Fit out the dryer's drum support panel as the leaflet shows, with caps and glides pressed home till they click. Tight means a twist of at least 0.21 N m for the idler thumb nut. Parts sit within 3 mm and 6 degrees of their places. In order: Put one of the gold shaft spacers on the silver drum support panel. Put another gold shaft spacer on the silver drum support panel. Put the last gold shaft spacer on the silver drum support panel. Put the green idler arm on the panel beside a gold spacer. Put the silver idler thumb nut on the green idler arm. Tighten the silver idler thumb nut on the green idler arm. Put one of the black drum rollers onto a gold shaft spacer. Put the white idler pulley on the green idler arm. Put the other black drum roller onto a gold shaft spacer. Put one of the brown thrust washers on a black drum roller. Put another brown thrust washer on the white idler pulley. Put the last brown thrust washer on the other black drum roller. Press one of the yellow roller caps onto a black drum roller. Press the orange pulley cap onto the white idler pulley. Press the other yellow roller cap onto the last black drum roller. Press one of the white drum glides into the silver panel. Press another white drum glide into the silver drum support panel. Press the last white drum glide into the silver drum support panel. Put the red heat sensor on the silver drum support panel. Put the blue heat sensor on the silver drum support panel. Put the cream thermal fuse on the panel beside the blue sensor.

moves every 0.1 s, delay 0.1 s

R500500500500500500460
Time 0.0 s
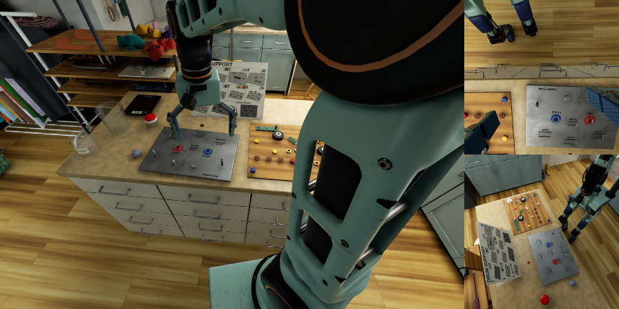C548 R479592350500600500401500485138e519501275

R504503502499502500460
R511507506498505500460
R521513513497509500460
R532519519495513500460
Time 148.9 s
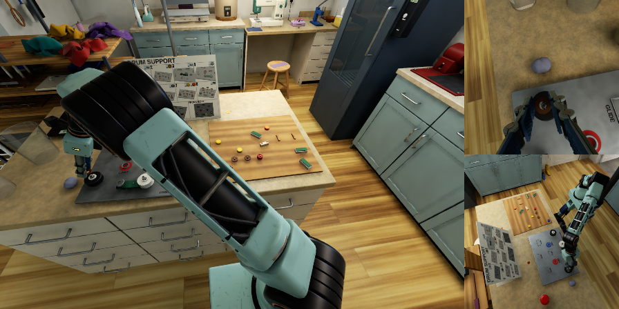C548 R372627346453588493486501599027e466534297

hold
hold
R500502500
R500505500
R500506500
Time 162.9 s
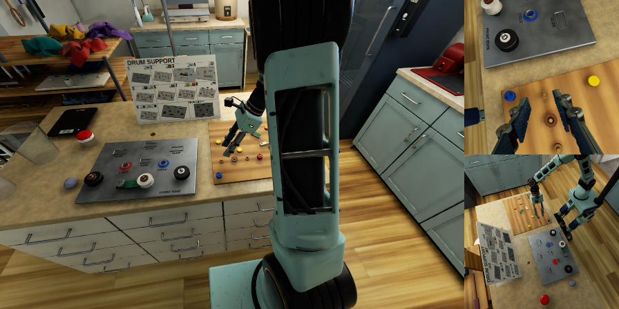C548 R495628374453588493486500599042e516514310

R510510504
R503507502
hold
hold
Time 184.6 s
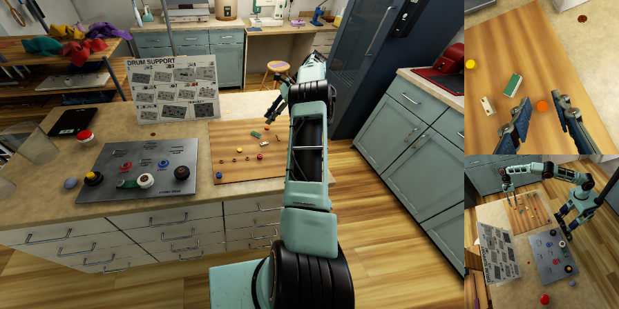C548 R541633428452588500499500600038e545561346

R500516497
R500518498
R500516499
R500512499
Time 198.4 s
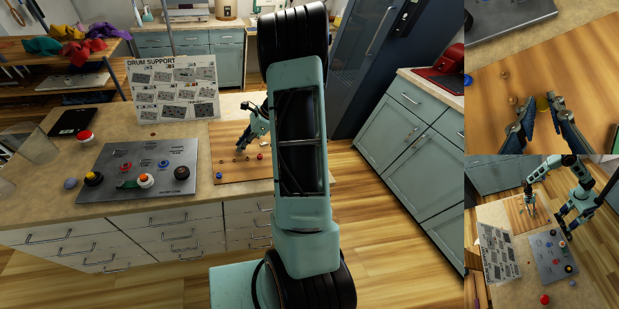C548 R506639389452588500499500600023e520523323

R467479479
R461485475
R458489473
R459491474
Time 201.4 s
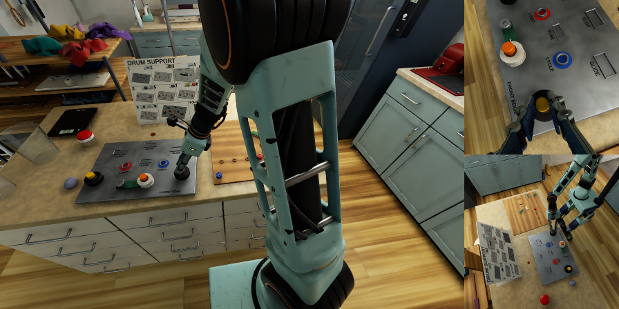C548 R451631354452588499499501600023e505508295

R500507500
R500509501
R500500501
hold
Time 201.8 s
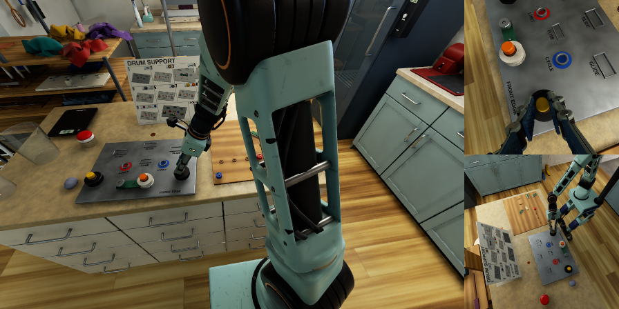C548 R451631354452588500499500600023e505508295

R500500500
hold
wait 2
R500499500
R500497500
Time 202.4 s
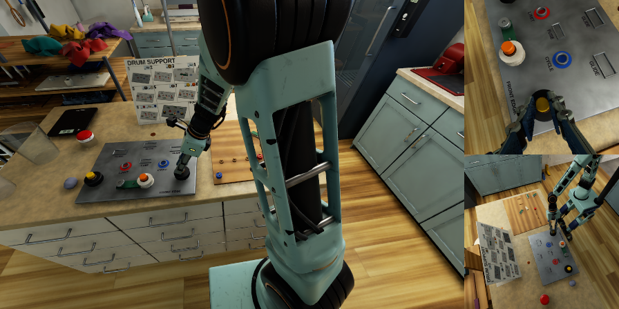C548 R451631353453588500499500600023e505508294

hold
hold
R500500500
hold
hold
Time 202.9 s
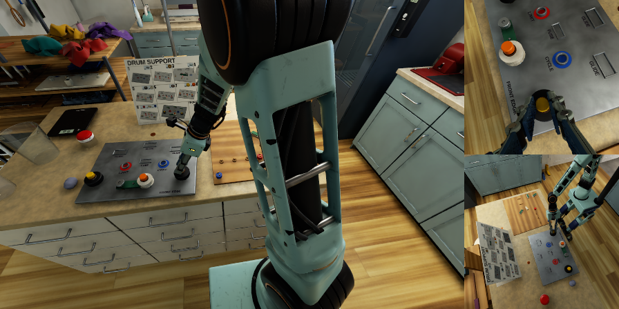C548 R451631353453588500499500600023e505508294

hold
R500500500500500500510
hold
hold
hold
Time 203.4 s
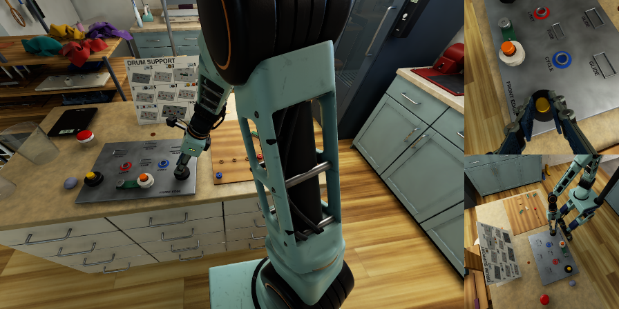C548 R451631353453588500499500600031e505508294

R501494500
R500480500
R506472502
R522475506
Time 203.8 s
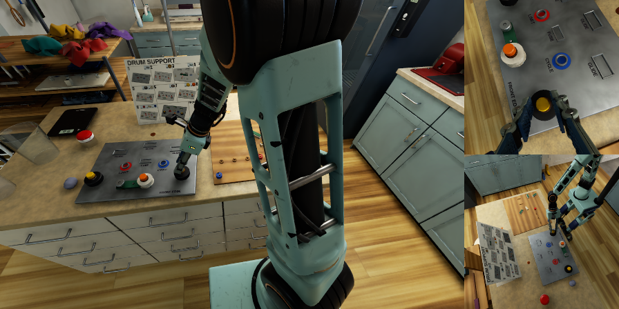C548 R452627354453588500500500600033e507507292

R537483511500499500500
R544492513
R548499514499499500500
R550502514499498500500
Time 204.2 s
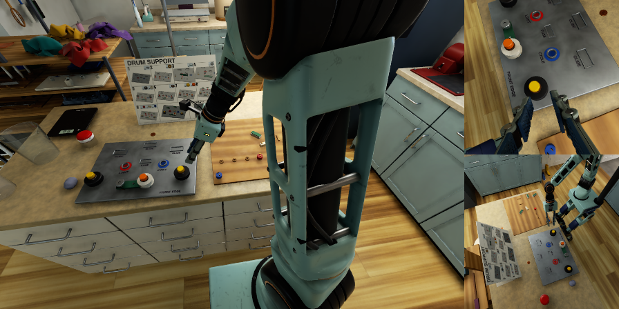C548 R465619358453588500499499600033e513505289

R550502515
R549502514500499499500
R550503514500498499500
R549503515
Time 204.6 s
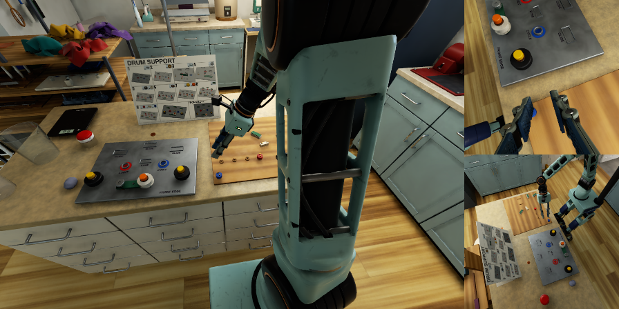C548 R487620364453588499497500600033e517506295

R549503515500499500500
R549502514500499500500
R550502514500499499500
R550503515500499499500
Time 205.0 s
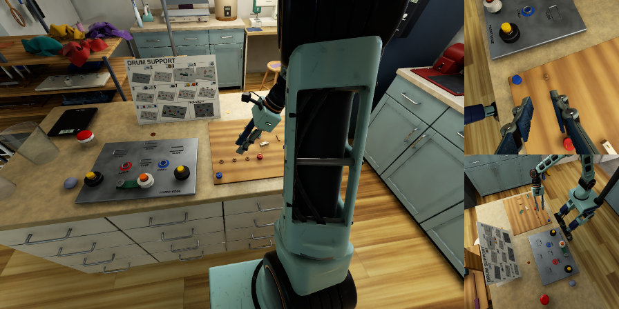C548 R509621371452588498494500600033e522509303

R548503515500499500500e511514524
R550503515500499500500
R549502514500499500500
R548502514500499500500
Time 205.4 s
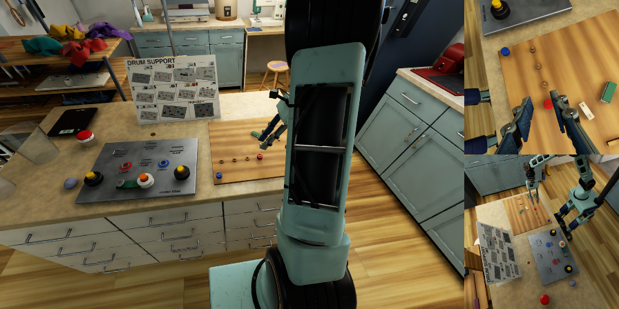C548 R531622377453588497493500600033e528516314

R549503515
R549503515500499499500
R548503514
R544504512501499500500
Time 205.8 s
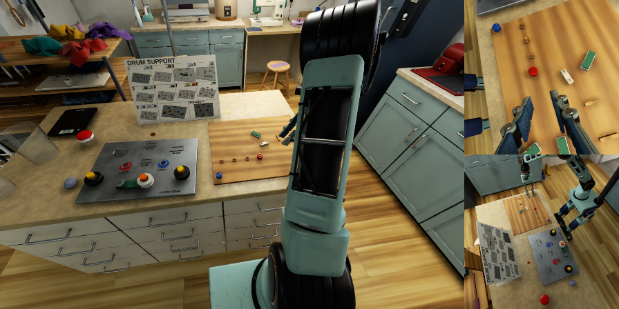C548 R553623384453588495491500600033e538524324

R539505511501499500500
R530507509
R521509506
R512510503500500500500
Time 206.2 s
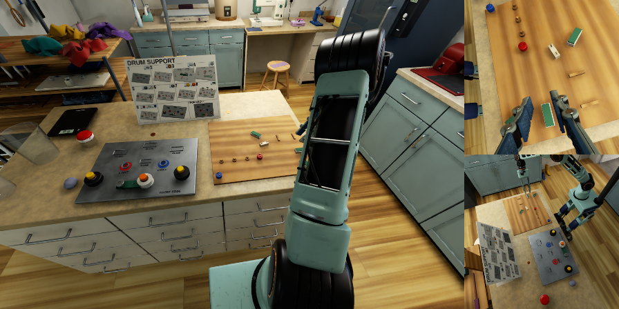C548 R570625389453588495489500599033e549534330

R505508502
R501504501
hold
hold
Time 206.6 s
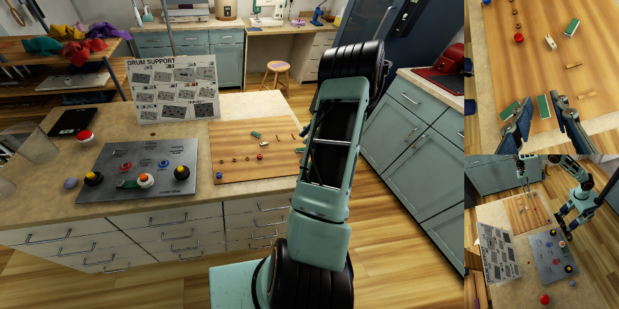C548 R573628390452588495489500599033e551537332

hold
R500504500
R500508499
R500514498
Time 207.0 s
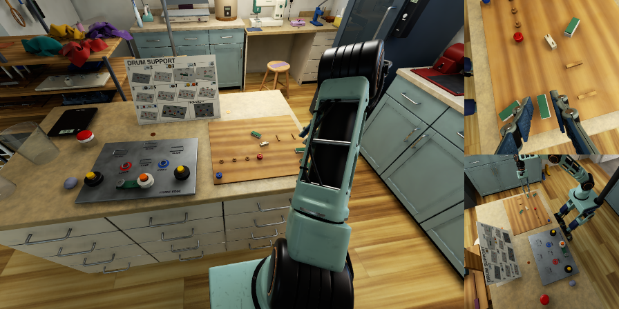C548 R573630390453588495489500599033e551538332

R500518498
R500519498
R500518498e498506504
R500516499e497506504
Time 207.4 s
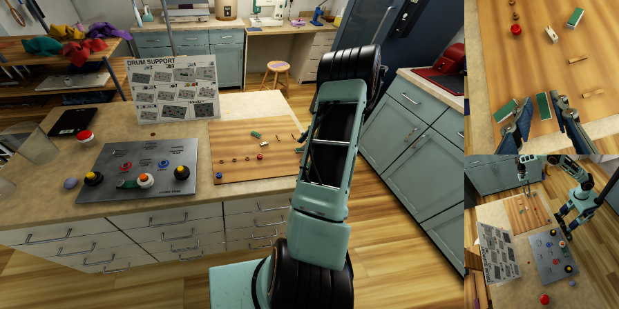C548 R573637389452588495490500599033e552539333

R500512500
R501508500
R501505500
hold
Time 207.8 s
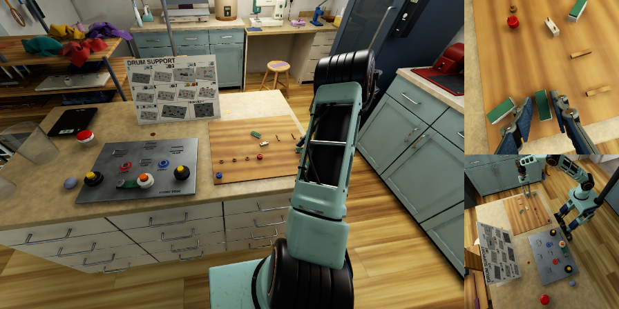C548 R574642389452588495489500599033e552542335

hold
R500500500500500499477
hold
hold
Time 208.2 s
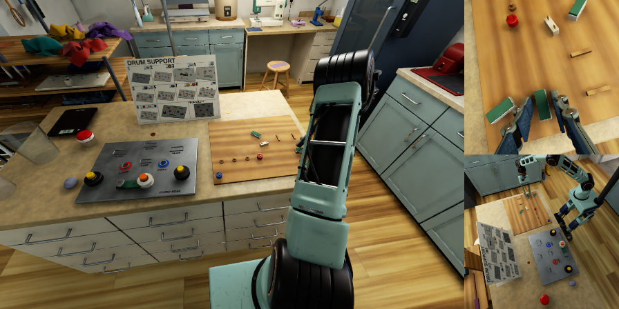C548 R574642389453588495489500599031e552542335

R500500500
hold
hold
hold
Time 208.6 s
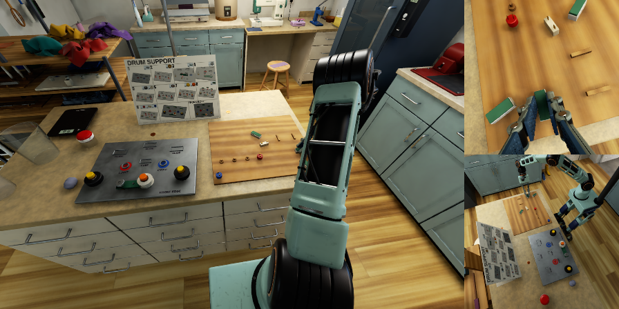C548 R573642389453588495490500599019e551542335

hold
R499491500
R496482500
R481478500
R464481500
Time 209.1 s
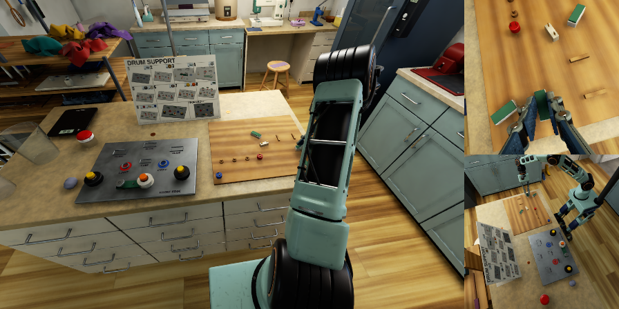C548 R572637389453588495490500599019e550540334

R452488499
R447495499
R445498499
R445499499
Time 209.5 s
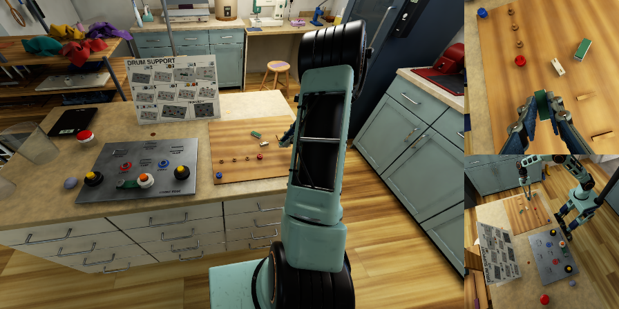C548 R550632388453588495490500599019e539530329

R446499499
R446499499e473490490
R446499499e474491491
R447500500e477492490
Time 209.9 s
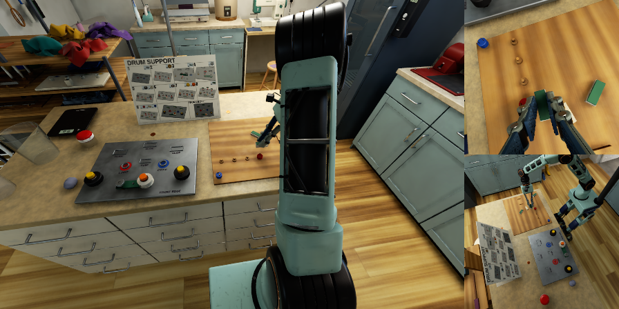C548 R526632388454588495490500599019e527525325

R447500500e478493490
R446499499e479494490
R446499499e479495491
R446500499
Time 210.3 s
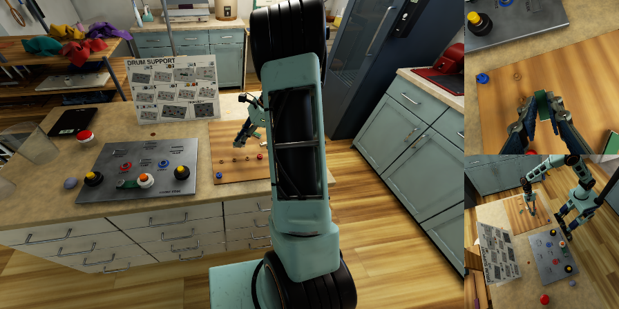C548 R503632387454588495489500599019e517522321

R445500499500501501500
R446499499
R447499499
R447499500501500500500
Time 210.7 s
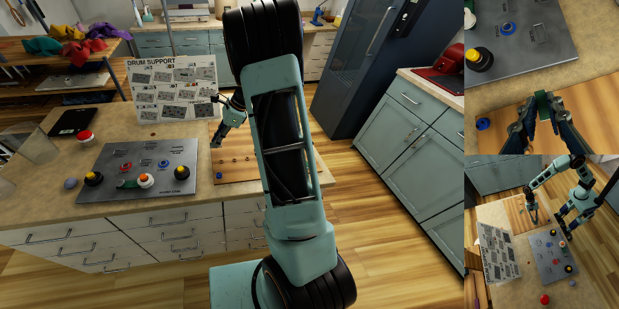C548 R478632387453588495490501600019e508521318

R446500500
R446500499
R446500499
R447499499
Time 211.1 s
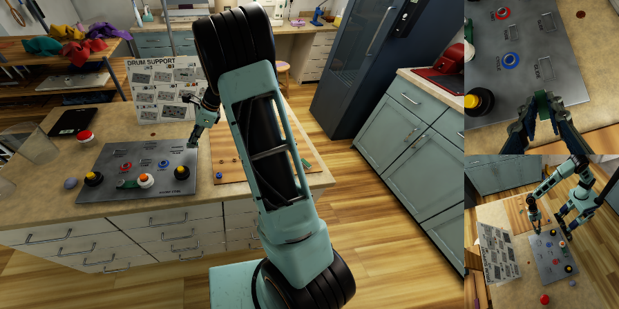C548 R454632386454588495490501600019e499523316

R447499499e476511497
R445500499
R446500499
R447499500
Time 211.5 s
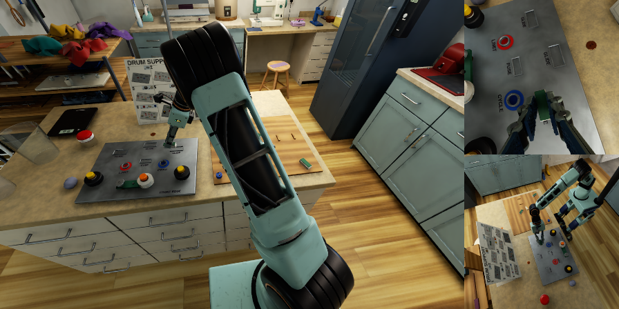C548 R431632386454589495490501600019e489528316

R446499500
R446500499
R446500499
R447500499501501501500
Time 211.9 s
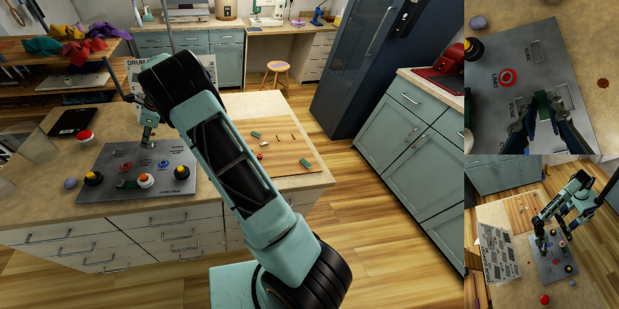C548 R407632385454589495490501599019e478537316

R450500499
R454501499
R462504500
R470508500
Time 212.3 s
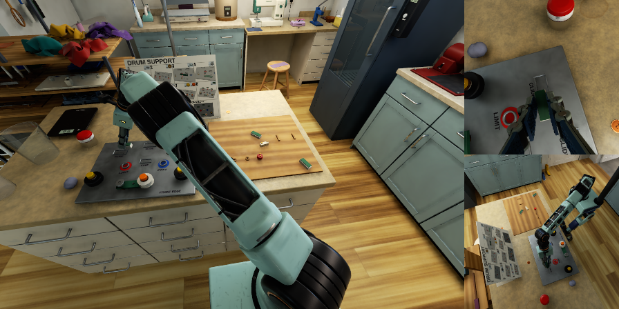C548 R385632385454589495491500600019e469550318

R482509501
R491509501
R497505501
hold
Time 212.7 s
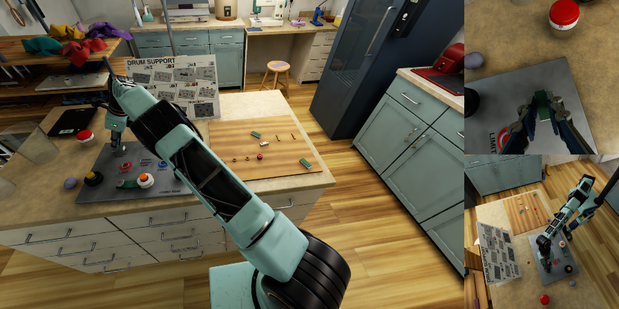C548 R378636385453588496491500600019e465560320

hold
hold
R500503500
R500505500499500500500
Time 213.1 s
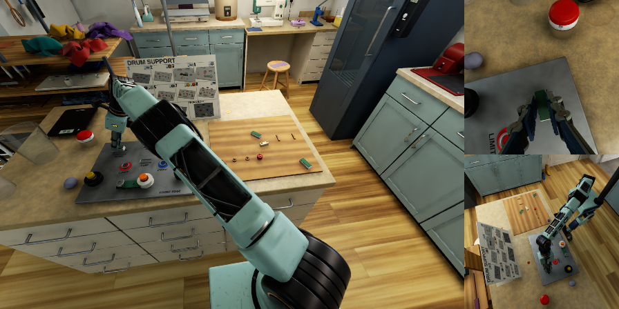C548 R378636385453588496491500600019e465560320

R501506500
R501505500
R500505500
R500506500
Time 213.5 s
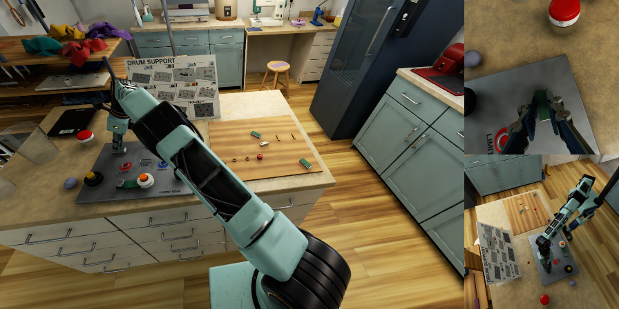C548 R379638385453588495491501600019e465561321

R500505501
R500505500
R500505500
R500507500
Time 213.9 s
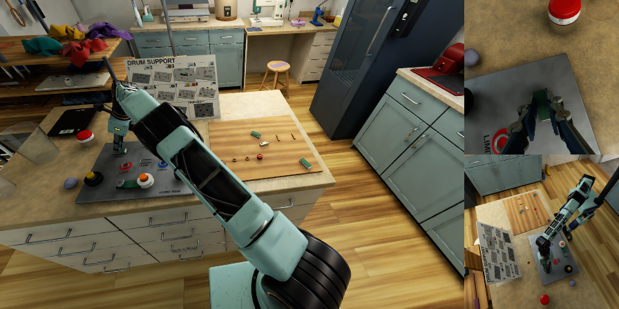C548 R378640385453588495491501600019e465562321

R500509500
R500511500
R500513500
R500515500
R500517500
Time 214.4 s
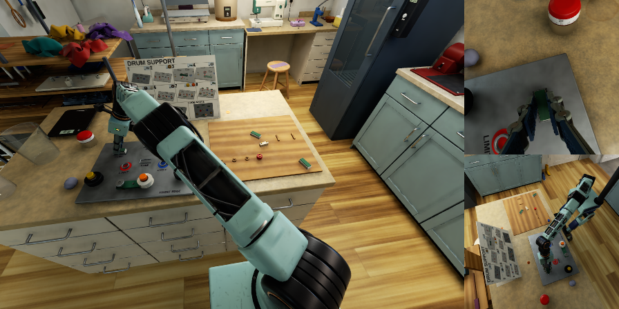C548 R378640385452588495491500600019e464562321

R500518500
R500520500
R499503501500500499500
hold
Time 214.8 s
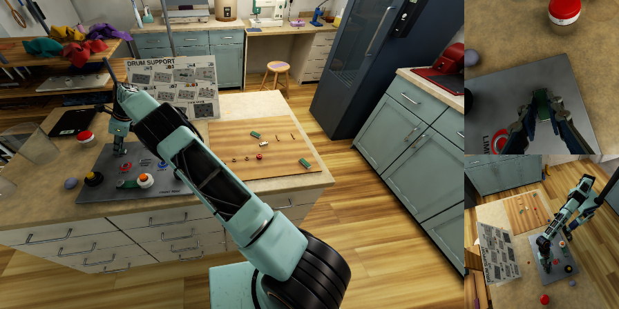C548 R378640385452587496491500600019e464562322

hold
hold
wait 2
R500500501500500499500
R501498501
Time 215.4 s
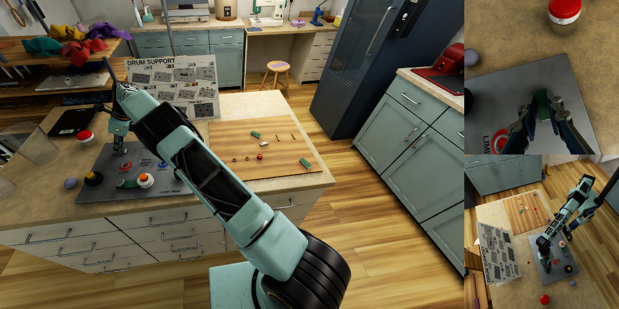C548 R378640385452588495491501600019e465562321

R501497500
hold
hold
R500499500
hold
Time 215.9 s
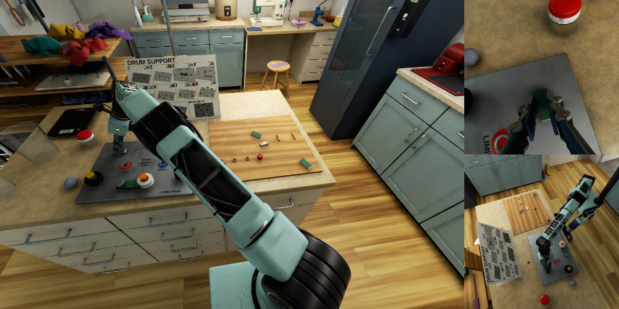C548 R379640385453588495491501600019e465562320

hold
hold
R500500500
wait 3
R500500500500500500510
hold
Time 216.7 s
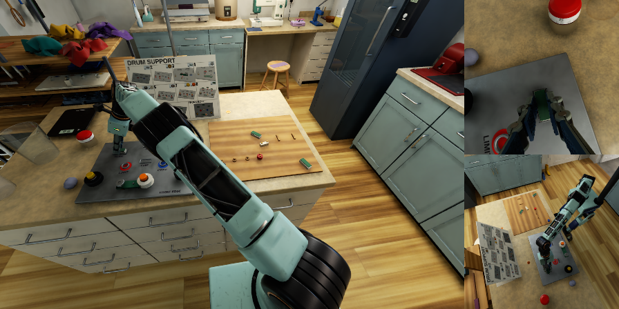C548 R378640385453588495491501600019e465562321

hold
hold
R500496500
R501478500
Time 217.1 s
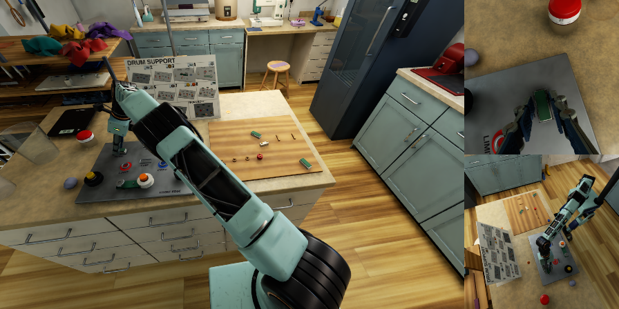C548 R378640385453588495491501600029e465562321

R506461500500502500505
R522463498500505500500
R539477496500507500500
R549489495500508500500
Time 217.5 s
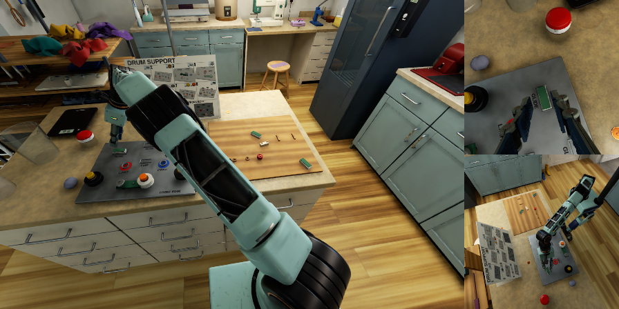C548 R385626384453588498496500600034e468551318

R553495495500509499500
R553499495499509499500
R554500496499509499500
R555500497500509499500
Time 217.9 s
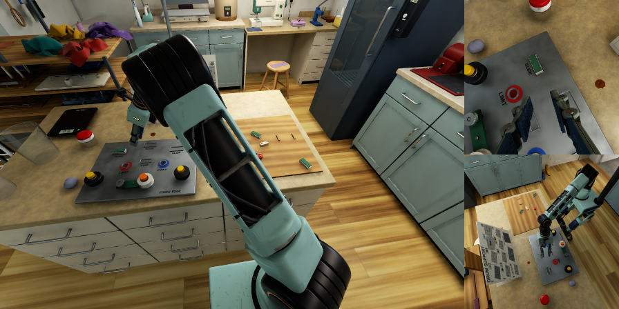C548 R408624382452588505510500599034e479530309

R553499496500509499500
R555499495499509499500e521479486
R554499496499508499500
R553500496499509499500
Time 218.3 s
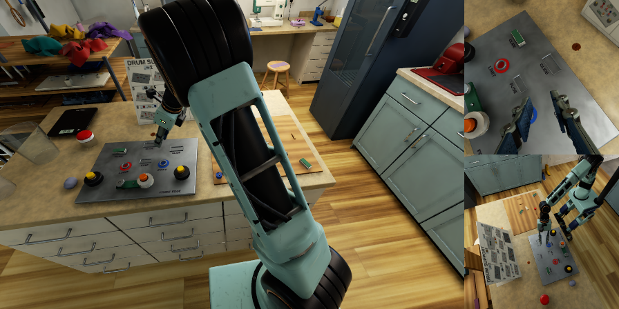C548 R432624380453588511524500597034e490518303

R553500496499509499500
R554499496500509499500
R555499496500509499500
R554499496499509499500
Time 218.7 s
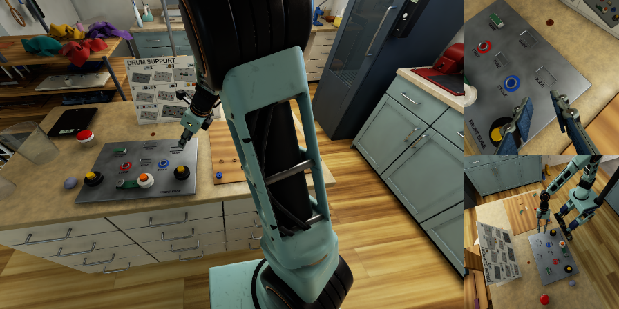C548 R456623379456588518537500593034e501511298

R554499496499509499500
R554499496500509499500
R554500496500509500500
R555500496499509500500
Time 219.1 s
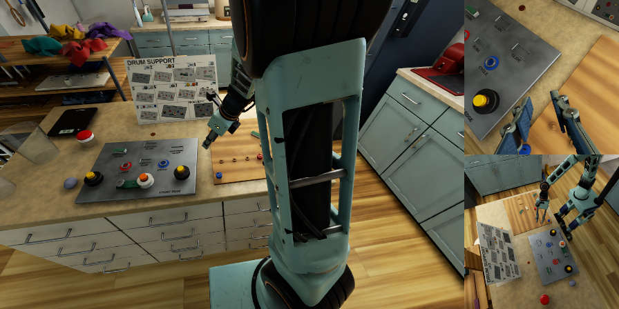C548 R480623377459588524550500587034e510506293

R553499496499509499500
R554499496499509499500
R554500495500509499500
R554500496500509499500
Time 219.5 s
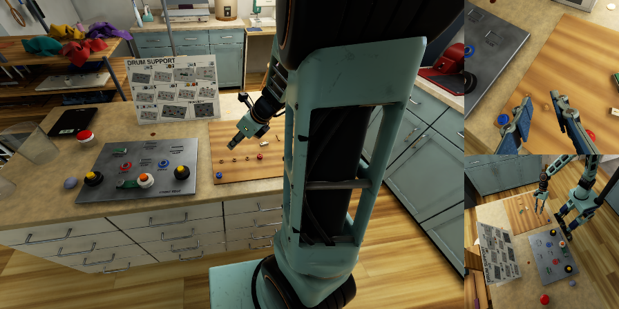C548 R504622375462588529562500579034e518504290

R554499496500509500500
R554499496499509500500
R553499496499509499500
R554499496500509499500e506501506
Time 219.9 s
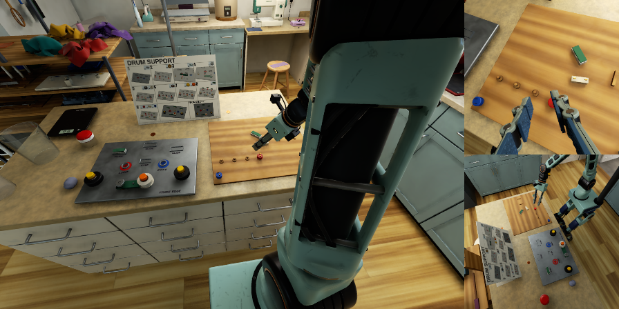C548 R528622373467588534572501569034e524503289

R554500495500509499500
R554500496500509500500
R554499496500509500500
R551500496499509499500
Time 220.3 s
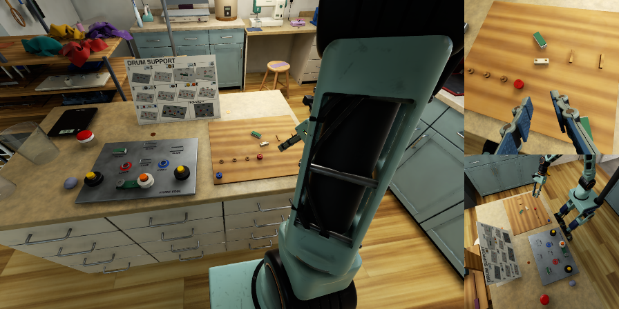C548 R552622372471588539581500559034e527504292

R546501497500508499500
R538505497500506499500
R529507498
R517509499500501500500
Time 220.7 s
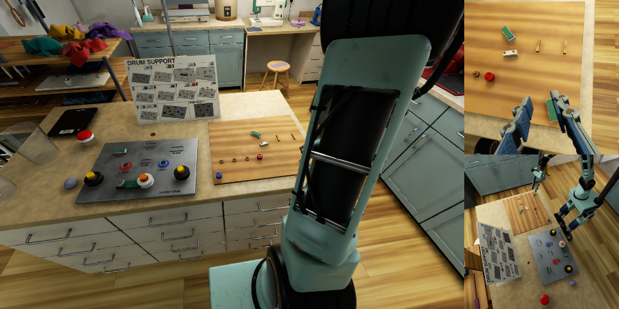C548 R572623370476588541586500551034e533508301

R508509500
R502506499
hold
hold
